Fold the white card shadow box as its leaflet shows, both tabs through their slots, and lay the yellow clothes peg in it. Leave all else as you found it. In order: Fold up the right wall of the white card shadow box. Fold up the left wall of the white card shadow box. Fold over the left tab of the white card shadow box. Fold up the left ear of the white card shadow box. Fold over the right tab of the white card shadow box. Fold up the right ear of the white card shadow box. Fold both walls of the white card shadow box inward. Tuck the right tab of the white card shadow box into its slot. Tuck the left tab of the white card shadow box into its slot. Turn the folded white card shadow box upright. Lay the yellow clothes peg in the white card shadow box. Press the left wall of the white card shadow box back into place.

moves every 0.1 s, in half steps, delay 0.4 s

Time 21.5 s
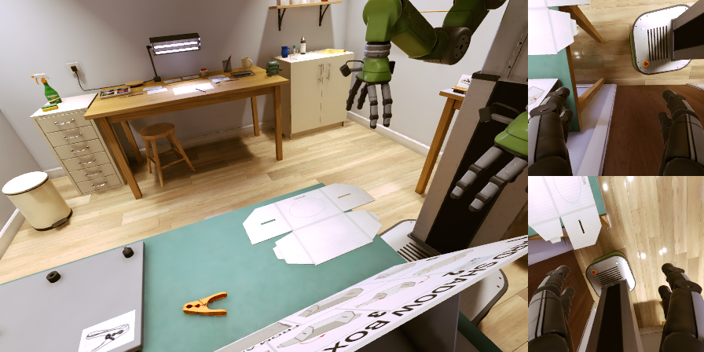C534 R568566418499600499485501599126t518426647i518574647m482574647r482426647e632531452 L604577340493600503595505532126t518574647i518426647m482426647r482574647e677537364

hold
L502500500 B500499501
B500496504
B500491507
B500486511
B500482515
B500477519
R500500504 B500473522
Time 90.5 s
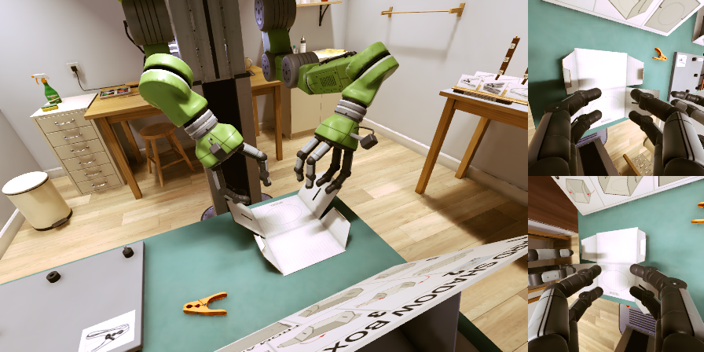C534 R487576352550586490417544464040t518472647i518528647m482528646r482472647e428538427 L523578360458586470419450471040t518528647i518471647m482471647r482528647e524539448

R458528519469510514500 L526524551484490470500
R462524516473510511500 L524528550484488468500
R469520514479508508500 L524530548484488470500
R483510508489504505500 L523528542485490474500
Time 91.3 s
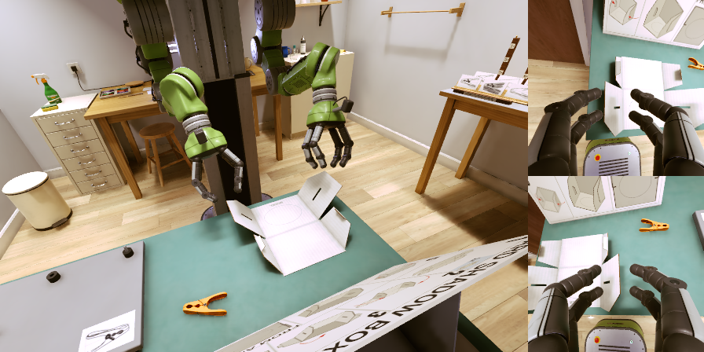C534 R470584359532581450408515465040t518472647i518528647m482528646r482472647e416553455 L535582381503583445408480466040t518528647i518471647m482472647r482528647e511554483

L500500500500500500500
Le500514498
hold
hold
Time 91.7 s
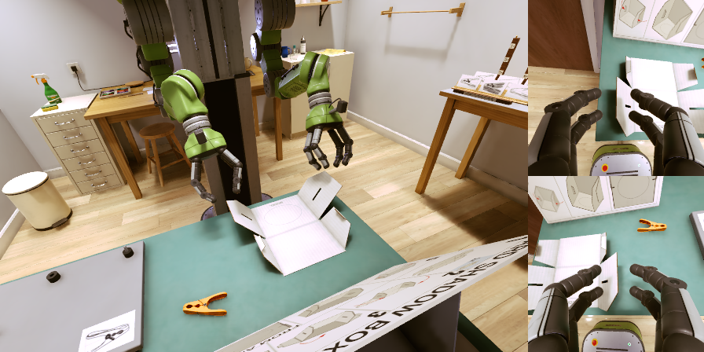C534 R470584359531580449407514465040t518472647i518528647m482528646r482472647e416558456 L537585385511580442408486464040t518528647i518471647m482472647r482528647e508558491

L498500502
hold
hold
hold
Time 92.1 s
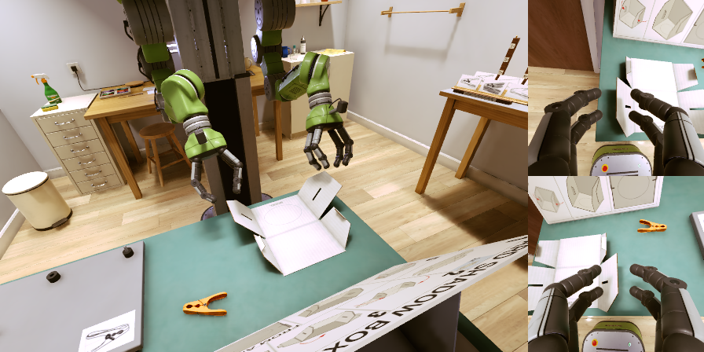C534 R470584359531580449407514465040t518472647i518528647m482528646r482472647e417561455 L538584385511580441408486464040t518528647i518471647m482472647r482528647e509561490

hold
R499508506494502497500e488496521 L494506505492498497500e493496525
R499518510485502494500 L491516509483498494500
R498526518477504491500 L487524513477496491500
R498530520471504489500 L486528516473496489500
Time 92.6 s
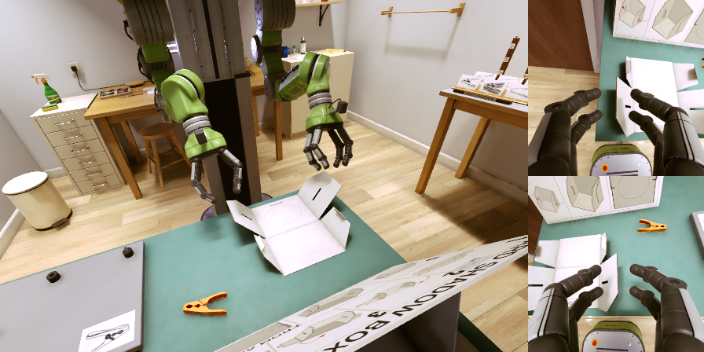C534 R470584359531580449407514465040t518472647i518528647m482528646r482472647e417561455 L537585385511580442408486464040t518528647i518471647m482472647r482528647e509561490

R500534520469504489500 L481530514470496487500
R504534520469504489500 L481532514468496487500
R506536521471504489500 L481536510469496489500
R510538521468504487500t500503500i500497500m500498500r500503500 L479538508469494489500t500497500i500503500m500503500r500497500
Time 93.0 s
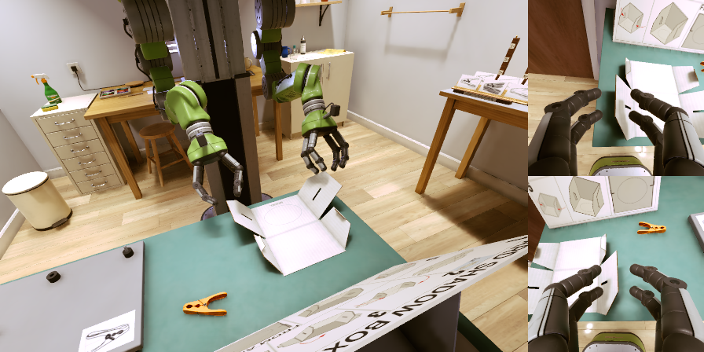C534 R470588361534572439407514465040t518472647i518528647m482528646r482472647e413562462 L536588386516572433408487464040t518528647i518471647m482472647r482528647e506562498

R516540520468506487500t500505500i500495500m500495500r500505500 L474540505468494487500t500494500i500505500m500505500r500495500
R520538520471504489500t500505500i500495500 L472536503470496487500i500505500m500505500r500495500
R520524516481500492500t500505500i500495500m500495500r500505500 L478522500481500492500t500494500i500505500m500505500r500495500
R513510509t500505500i500495500m500495500r500505500 L486508498t500494500i500505500m500505500r500495500
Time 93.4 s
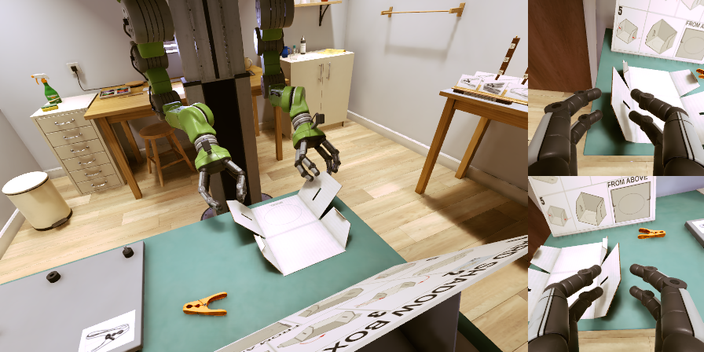C534 R471595364536555425407514465039t518472647i518528647m482528646r482472647e404566473 L532595388524555420408486464040t518528647i518472647m482472647r482528647e504565513

R511500505498500500500t500505500i500495500m500495500r500505500 L489500495t500494500i500505500m500505500r500495500
R513498505t500505500i500495500m500495500r500505500 L487500495t500494500i500505500m500505500r500495500
R517498506t500505500i500494500m500495500r500505500 L485500496t500495500i500505500m500505500r500495500
R517500506t500505500i500494500m500495500r500505500 L485500496t500495500i500506500m500505500r500495500
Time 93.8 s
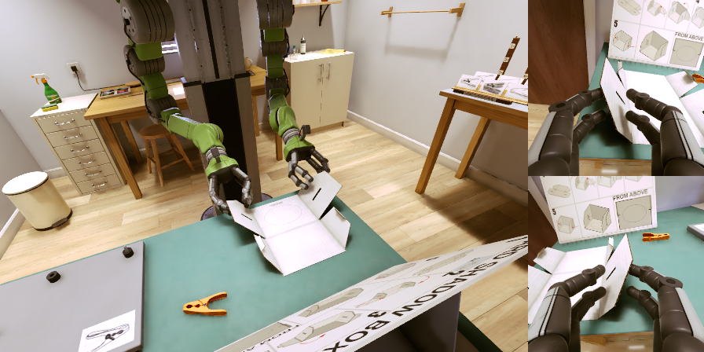C534 R475601368538539416408514464027t518479647i518522647m482523646r482477647e397569475 L527600388529539412408487464027t518520647i518477647m482478647r482522647e507569520

R515500506500500502500t500505500i500494500m500495500r500505500 L485500496502500498500t500495500i500506500m500505500r500495500
R515500506t500505500i500494500m500495500r500505500 L485498494t500495500i500506500m500505500r500495500
R515500506t500505500i500494500m500495500r500505500 L487498495t500495500i500506500m500505500r500495500
R513500505t500505500i500494499m500495500r500505500 L490500497t500495500i500506500m500505500r500495500
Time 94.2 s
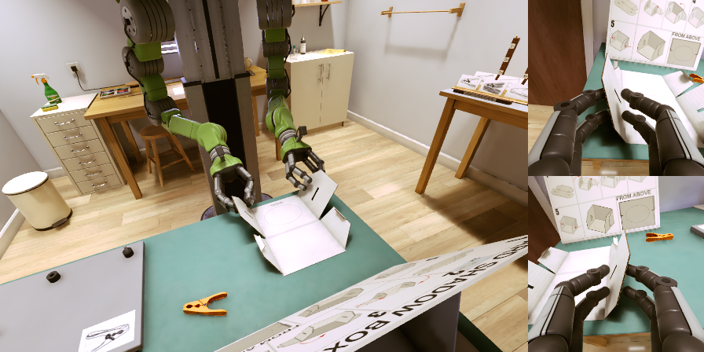C534 R478601369538539416408514464015t518485647i518516647m482517646r482483647e397570473 L525601387529539412408487464014t518513647i518483647m482484647r482516647e508570519

R508500503t500505500i500494499m500495500r500505500 L492500499i500506500m500505500r500495500
R506500503t500504500i500499500m500495500r500505500 L494500499t500499500i500502499m500506500r500495500
R504500504t500499500m500495500r500501500 L494500499t500495497i500508496m500506497r500494497
R504500502500500502500t500505498i500490496m500494497r500507497 L496500498t500486493i500520490m500517491r500483491
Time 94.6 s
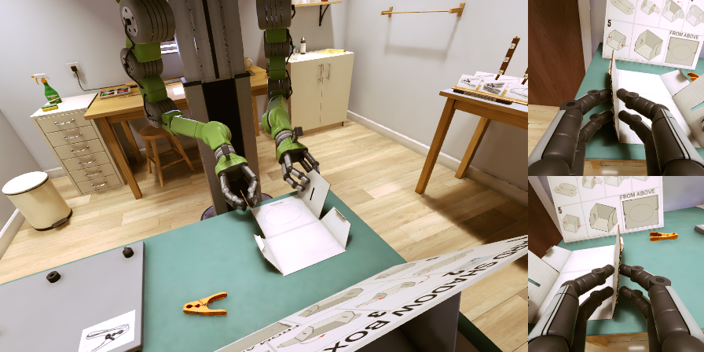C534 R481601370538539416407513464003t518491647i518510647m482511647r482489647e397571471 L522600386529539413408488464002t518507647i518489647m482489647r482511647e510570517

R504496498502500502500t500514493i500478489m500482490r500518490 L500496496504500502500t500479487i500530482m500528482r500474483
R502490496508500503500t500522487i500470481m500472482r500528482 L501490494508500503500t500478486i500532480m500530480r500472482
R501480494517502506500t500523486i500469480m500471481r500529482 L501480494515500506500t500478487i500531481m500530481r500473483
R503472494523500509500t500522487r500528483 L501472494523500509500m500529482
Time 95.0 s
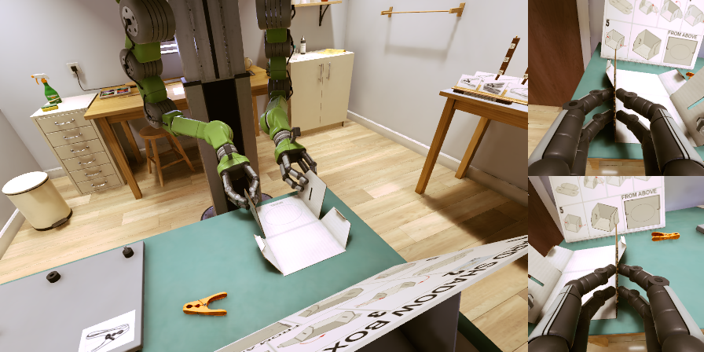C534 R482601371538539416407513465000t518493647i518509648m482508647r482492647e398571470 L521600386529539413407488464000t518505647i518491647m482492647r482507646e511571517

R503468494530500513500 L501468494531500511500
R506470495534500516500 L499470492535500510500
R507472493534498518500 L499472490539502510500
R507474491536498518500 L499474488539502510500
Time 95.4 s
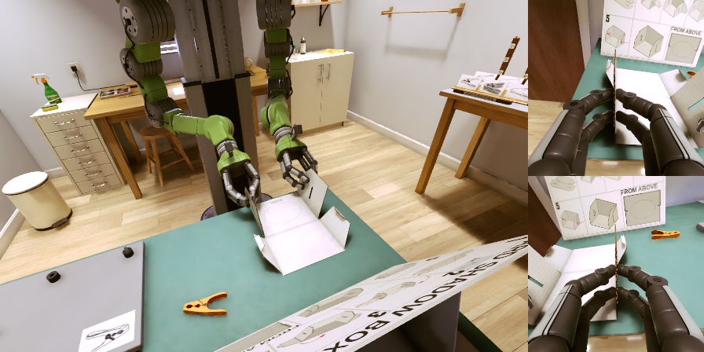C534 R483599369535547419407512466000t518495646i518507646m482506646r482495645e400570469 L521598385528547416408488463000t518504646i518492646m482494646r482505645e510570515

R507476491536498518500 L501476488539502510500
R509478489536498518500 L500478486539502510500
R509480487536496518500 L502480484540502512500
R509482487538496520500 L502482484540502512500
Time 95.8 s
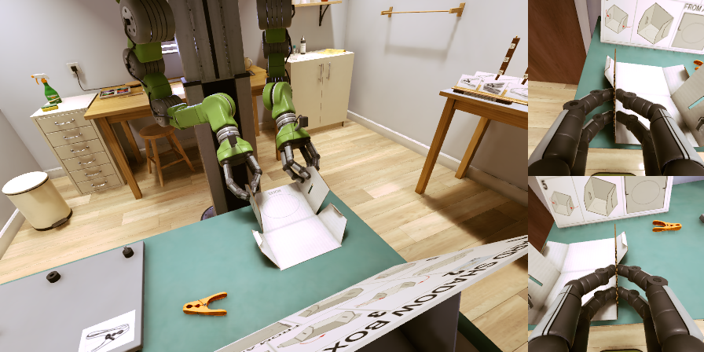C534 R483593368529568433406509468000t518495646i518507646m482506646r482495645e408567463 L521593383523568431408492461000t518504646i518492646m482493646r482505645e508567504

R510486485538498520500 L504486483542502511500
R510488485536498518500 L504488481540504512500
R510490483536496516500 L504492481540504512500r500474485
R508494485536496516500r500526484 L502494482538502512500
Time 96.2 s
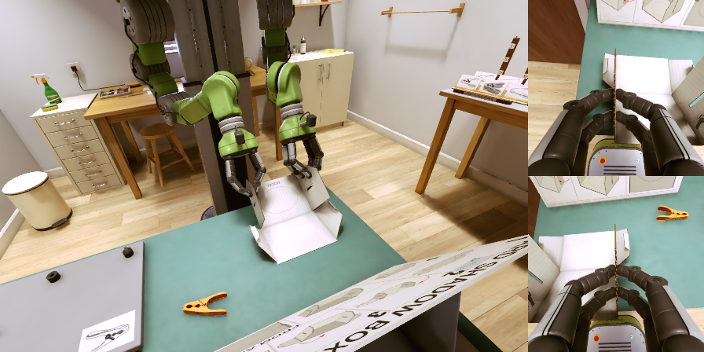C534 R485590367521586453406504467000t518495646i518507646m482507646r482495645e421562451 L521589381517586452408496461000t518504646i518492646m482493646r482505645e508561486

R508496485536498516500 L502496482538502512500
R510498483536498516500 L504498481538502512500
R510502479538498516500e529462454 L507502477538502512500e518428409
R511508475538498514500e525480457 L509508473536502514500e519426405
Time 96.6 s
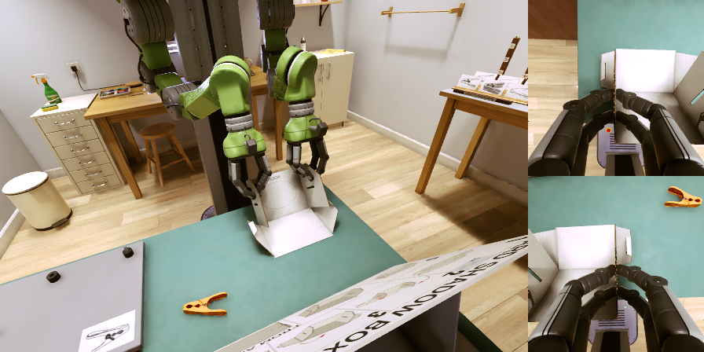C534 R487588364509597478407501464000t518495646i518507646m482507646r482495645e433552436 L522588377509597478407500463000t518504646i518492646m482493646r482505645e510552467

R513514468538498514500 L511512471536500514500e523438401
R514516466538500516500e555416401 L511516471536500514500e527456396
R513514470532500513500 L511514471529500511500
R510514479523500507500 L507514477523500509500
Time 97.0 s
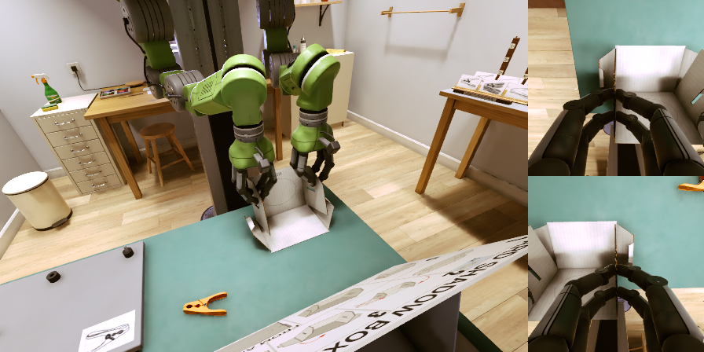C534 R488588360498600503407499463000t518495646i518507646m482506646r482495645e443541421 L523588373500600505406502465000t518504646i518492646m482493646r482505645e513538448

R505510487515500504500 L503508488515500506500
R502506496506500501500 L502504496506500503500
R500504500502500500500e505498491 L500502500e503518490
Le502522498
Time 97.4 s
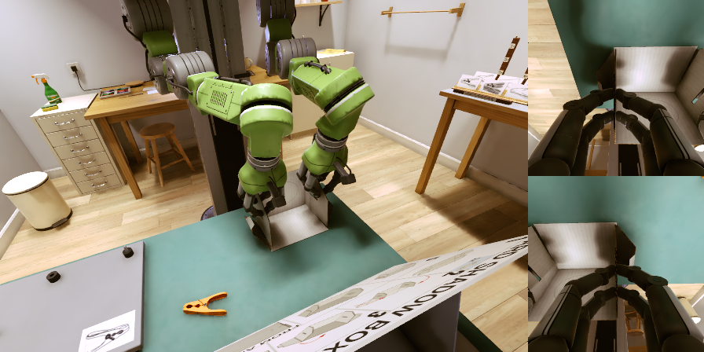C534 R491592354488595529408500462000t518495646i518507646m482506645r482495645e454528402 L525592368490595530406501466000t518504646i518492646m482493646r482505645e518527428

hold
hold
R498504504498502500500t500517491i500476486m500478488r500520489
R498504504t500506497i500491496m500492497r500507497
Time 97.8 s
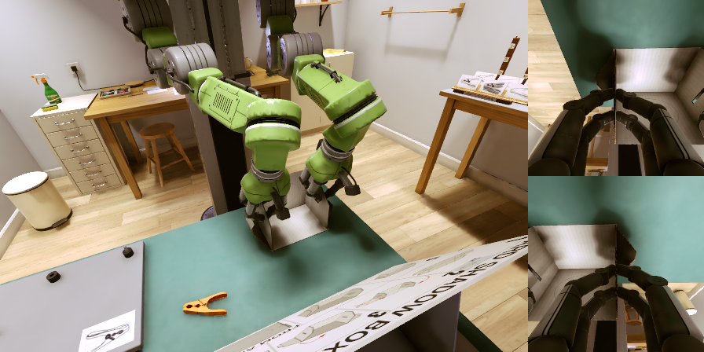C534 R491593353486593535408500462000t518495646i518507646m482506645r482495645e457523395 L526593366488593535406501466000t518504646i518492646m482493646r482505645e520524420

Rt500499500i500501500m500501500r500499500
R498506504t500499500i500501500m500501500r500499500
Rt500498500i500501500m500501500r500499500
R496502504498500498500t500498500i500502500m500501500r500498500
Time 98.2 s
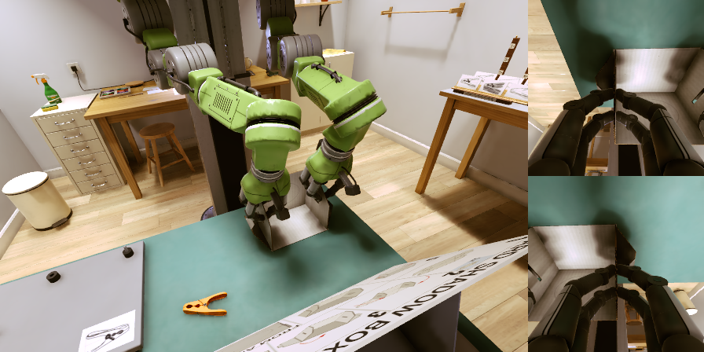C534 R491593353486593534407500462000t518495646i518507646m482506645r482494645e457523395 L526593366488593535406501466000t518504646i518492646m482493646r482505645e520525420

R496498504t500494500i500505500m500505500r500494500
R492498503t500488500i500511499m500512500r500487500
R492498503498500500500t500484500i500515500m500517501r500483501
R492496501t500483500i500518500m500519501r500481501
